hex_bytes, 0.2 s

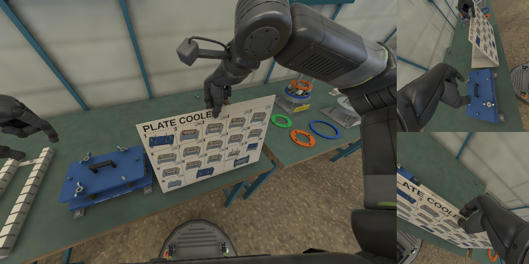R 47 245 294, 5 99 -15, -33 16 93, 0, tips 15 40 124, 23 53 125, 6 53 124, -10 41 57, -22 41 52. L -338 223 162, 0 100 0, -68 0 -73, 25, tips 15 -19 125, 15 -75 126, 6 -43 74, -10 -40 66, -22 -39 59. Base. Head -3 46. Camera 536, 0 75 67, 100 0 0

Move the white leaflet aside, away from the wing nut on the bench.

80382B85B8177FA803FFA800800800800800800800800800800800800800800800800800800800800800BD6800800800800800800800800800800800800800800800800800800800800
